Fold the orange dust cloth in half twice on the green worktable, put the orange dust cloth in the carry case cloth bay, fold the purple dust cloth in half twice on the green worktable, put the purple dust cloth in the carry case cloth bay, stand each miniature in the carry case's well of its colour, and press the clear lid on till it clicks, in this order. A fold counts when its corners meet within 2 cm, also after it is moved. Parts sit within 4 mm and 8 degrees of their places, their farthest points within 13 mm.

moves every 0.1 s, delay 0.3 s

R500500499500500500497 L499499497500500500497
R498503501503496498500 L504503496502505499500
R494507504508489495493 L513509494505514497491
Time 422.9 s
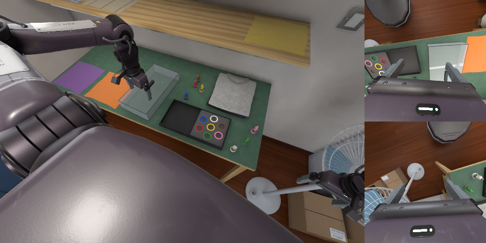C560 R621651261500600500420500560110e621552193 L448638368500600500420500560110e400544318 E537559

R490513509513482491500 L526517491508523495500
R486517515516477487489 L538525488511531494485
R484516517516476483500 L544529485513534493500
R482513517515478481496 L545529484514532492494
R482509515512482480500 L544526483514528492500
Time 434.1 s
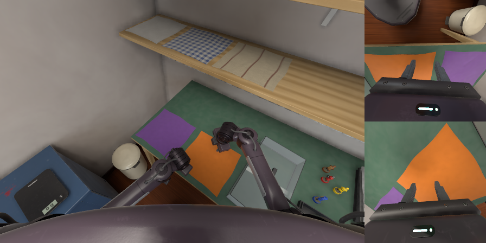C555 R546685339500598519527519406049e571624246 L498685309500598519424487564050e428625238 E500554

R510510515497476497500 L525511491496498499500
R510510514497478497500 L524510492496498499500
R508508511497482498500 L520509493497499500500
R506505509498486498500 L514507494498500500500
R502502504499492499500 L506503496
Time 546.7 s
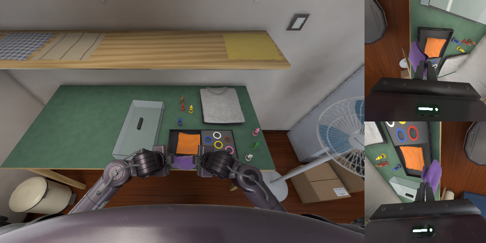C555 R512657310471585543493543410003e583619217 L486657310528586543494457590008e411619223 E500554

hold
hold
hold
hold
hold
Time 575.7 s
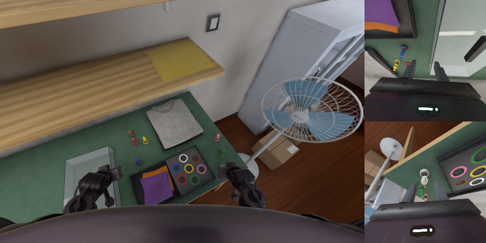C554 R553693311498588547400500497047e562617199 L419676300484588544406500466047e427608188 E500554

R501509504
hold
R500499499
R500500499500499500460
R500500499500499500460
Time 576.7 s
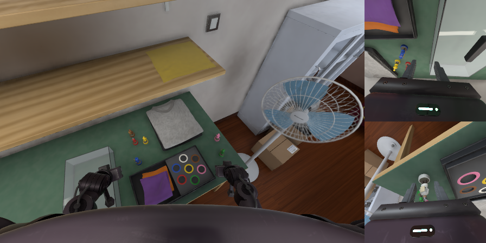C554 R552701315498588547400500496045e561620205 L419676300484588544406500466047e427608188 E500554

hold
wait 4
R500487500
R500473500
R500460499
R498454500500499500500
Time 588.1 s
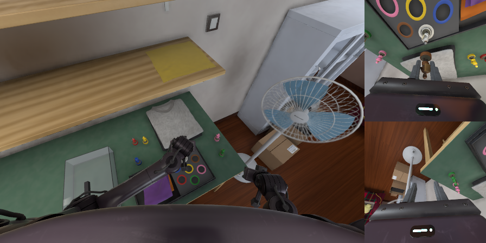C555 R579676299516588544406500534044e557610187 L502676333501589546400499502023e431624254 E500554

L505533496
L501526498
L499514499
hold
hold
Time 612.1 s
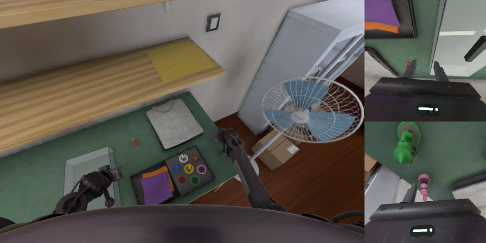C555 R553701361499588547400500498044e561626249 L419676299484588544406500466045e399598194 E500554

R501499499500500500460
hold
R501500499500500500460
hold
hold
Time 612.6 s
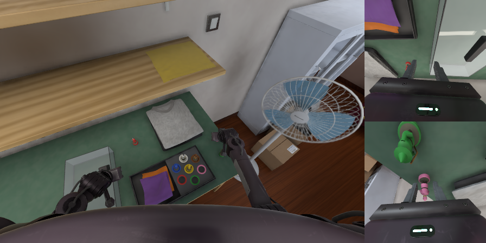C555 R553701361499588547400500498033e561626249 L419676299484588544406500466045e399598194 E500554

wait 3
R500486499
R500470499
R500457499
R499451496
R493456486500498500500
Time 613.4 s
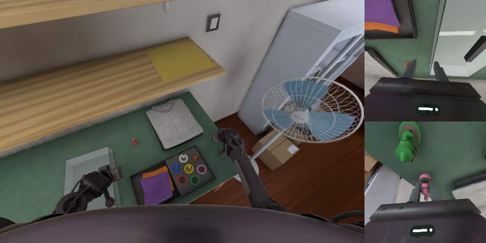C555 R553697361499588547400500498023e561626247 L419676299484588544406500466045e399598194 E500554

R486468474500496500500
R478482463500494500500
R474494455500493501500
R473500452500492501500
R473501452500490500500
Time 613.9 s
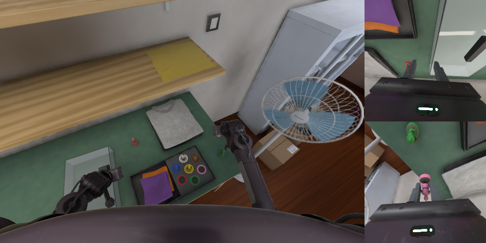C555 R549675353497588547400500494023e561627235 L419676299484588544406500466045e399598194 E500554

R473501453500489500500
R473501453500489500500
R473503453500489500500
R475508457500488500500
R484522471500492501500
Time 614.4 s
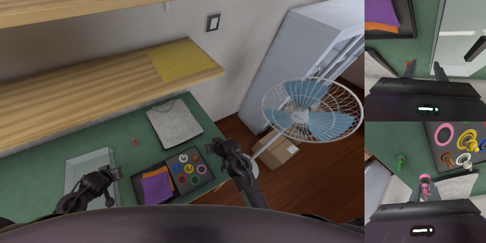C554 R535675330490588546402500478023e565624218 L419676300484588544406500466045e399598195 E500554

R494535487499497501500
R499536496
R500528500500499500500
R500514499
R501504498
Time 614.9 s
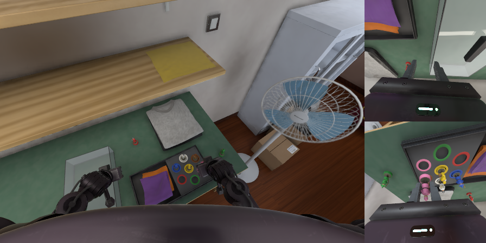C554 R524685312482588544407500463023e572620208 L419676300484588544406500466045e399598195 E500554

hold
R501499499
hold
hold
hold
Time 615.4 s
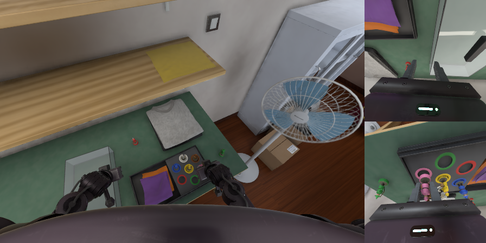C554 R524692312482588543408500462023e572620209 L419676300484588544406500466045e399598195 E500554

R502504501
R503509502500500500519
R503511501
R502510500
R501506499
hold
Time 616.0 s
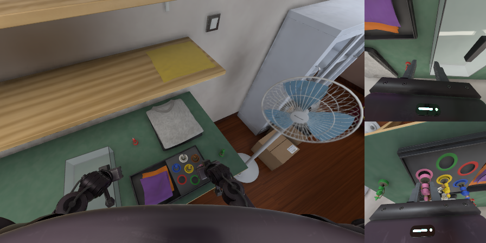C554 R525695313482588543407500462023e571621210 L419676300484588544406500466045e399598195 E500554

R500500498
hold
hold
hold
R501487499 L503500513500502500500e500509510
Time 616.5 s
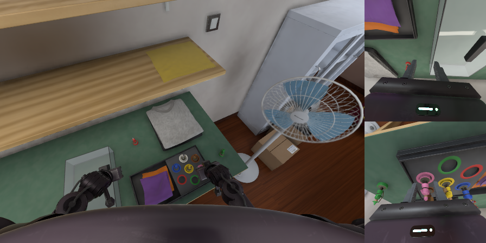C554 R525697313482588543407500462042e571621211 L419676300484588544406500466045e399598195 E500554

R502472499 L505501528500505500500
R505461499500502500500 L507502540500507500500
R511457498500504500500 L509503548500507500500
R528469494500509500500 L510503551500507500500
R544485490500514500503 L510503551500507500500
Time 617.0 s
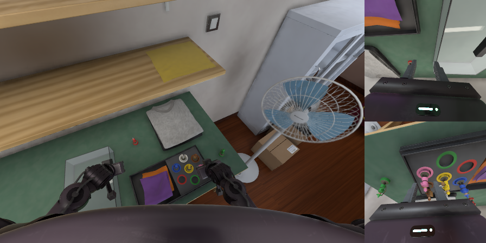C554 R526687312483588543407500463042e572620208 L421676311487588545404500472045e402606203 E500554

R552494487500518500500 L509506550500506500500
R553497487501519500500 L509510547501505499500
R553497487501520500500 L507513537501503499500
R553497487500522500500 L505514525500502500500
R552496486500522500500 L502509512
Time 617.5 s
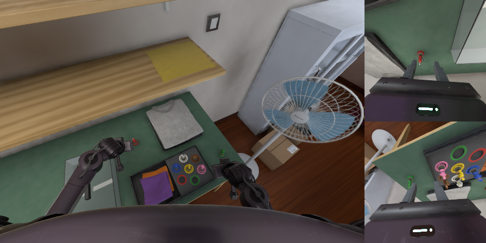C555 R548677307495588547401500489045e573613195 L426680339492588546401500484045e409619228 E500554

R550497486500521500500 L500502503
R542497488500518499500
R531498490500514499500
R517499495500508500500
hold
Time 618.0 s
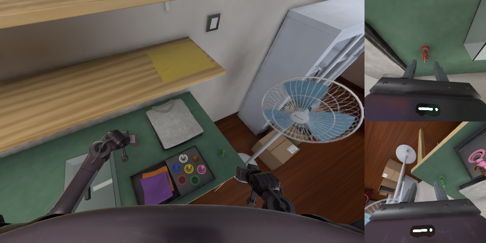C555 R573676301511588545403499525045e568609188 L427685346493588546401500485045e411620235 E500554

R501499500
hold
hold
hold
hold
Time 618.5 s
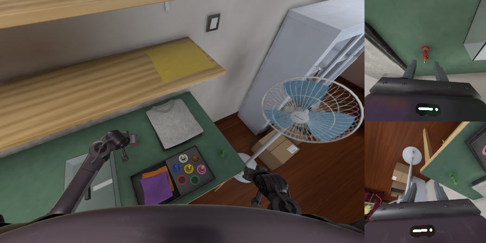C555 R579676299516588544406500535045e566608187 L427685346493588546401500485045e411620235 E500554

hold
R500500499
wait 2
L499510505
L499521511
L499527515
L499528515
L499524512
L499518508
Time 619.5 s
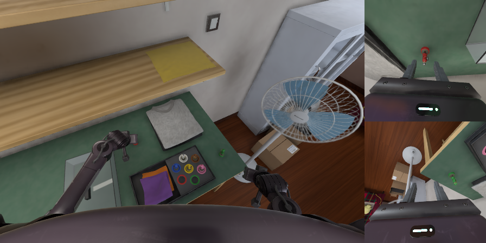C554 R579676299516588544406500534045e566608187 L426691350493588546401500485045e412620241 E500554

L499509504
hold
hold
L500499498500500500460
L500499499500500500460
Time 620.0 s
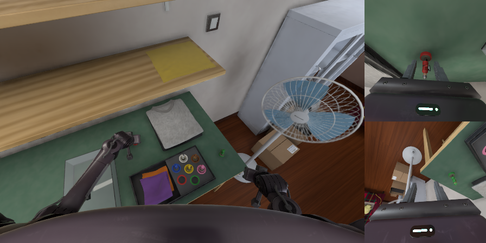C555 R579676299516588544406500534045e566608186 L426701355493588546401500485045e414621247 E500554

L500499499500500500460
L500499499500500500460
hold
hold
hold
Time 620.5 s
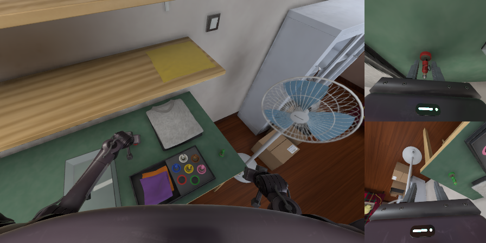C555 R579676299516588544406500534045e566608186 L426701355493588546401500485019e414621247 E500554

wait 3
L501486500
L501472499e492497495
L501459499e492497493
L502452497500501500500
L512455490500503500500
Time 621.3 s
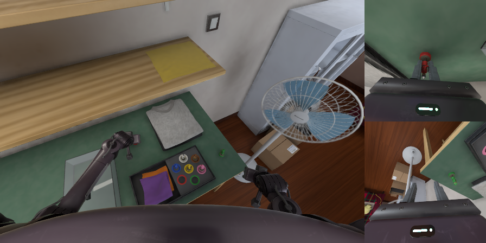C555 R579676299516588544406500534045e566608186 L426697355493588546401500485017e413620245 E500554

L524465481500505500500
L534481473500508500500
L540494469500510500500
L543499467500511500500
L543500466500512500500
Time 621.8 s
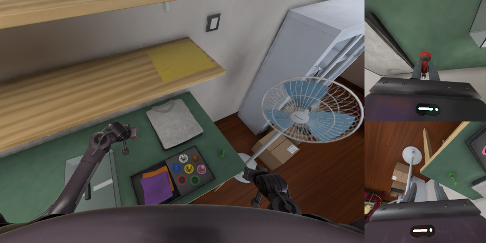C555 R579676299516588544406500535045e566608186 L431677351495588547401500490017e413621239 E500554

L543500466500513500500
L542500466500514499500
L543500466500515499500
L543500466500515500500
L543499466500516500500
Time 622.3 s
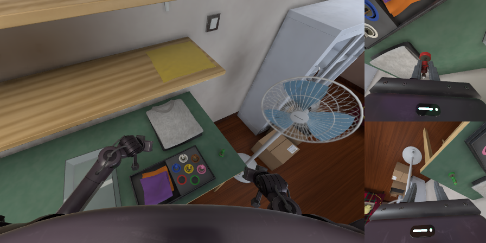C555 R579676299516588544406500534045e566608187 L454675333505588547401499511017e409619229 E500554

L542499466500517500500
L543500466500517500500e495498507
L543501466500518500500e497500509
L541504467500518499500e501502509
L538509469500516499500e504503508
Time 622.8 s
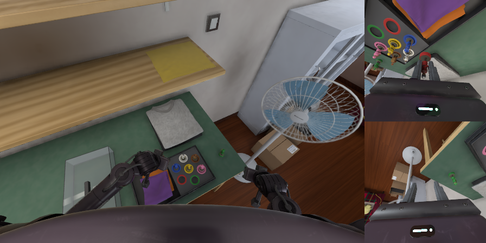C554 R579676299516588544406500534045e566609187 L480675313520588542410500543017e404616228 E500554

L525522479500511500500
L511534490500505500500
L503534496
L500526499
L499513499
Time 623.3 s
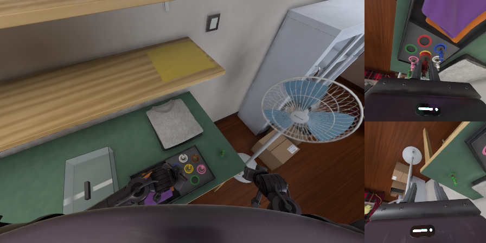C554 R579676300516588544406500535045e566609187 L498681299530588536424500565017e405617233 E500554

L500503499
hold
hold
hold
hold
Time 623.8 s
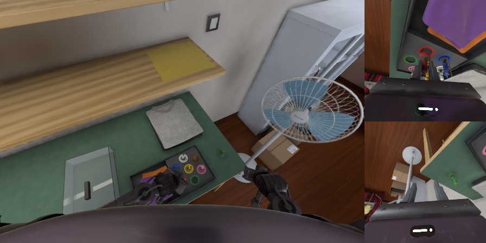C555 R579676299516588544406500534045e566609187 L499692298531588535425500566017e408619234 E500554

hold
L499505500
L498510501500500500525
L499511501
L499510500
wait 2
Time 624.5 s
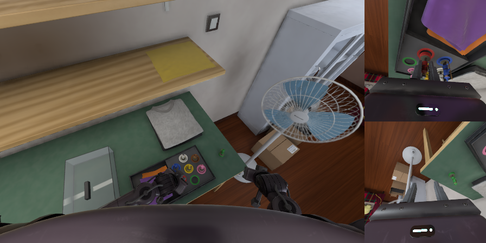C554 R579676300516588544406500535045e566609187 L499695299531588535425500566017e408619234 E500554

hold
L500500499
hold
hold
hold
R491500510500495500500 L499487499
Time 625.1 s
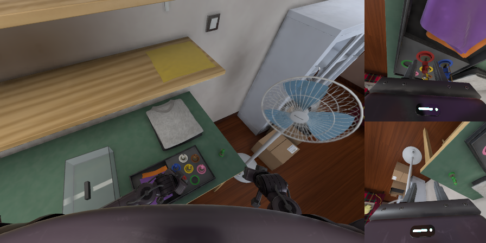C554 R579676300516588544406500534045e566609187 L499697299531588535425500566042e409619234 E500554

R481502523500490500500 L499472499
R472503533500487500500 L495462500500499500500
R467505539500485500500 L488458503500496500500
R466507541500485500500 L471470506500490500500
R467509539501487500500 L456485509500485500500e477484488
R473513529501491500500 L448494509500483500500
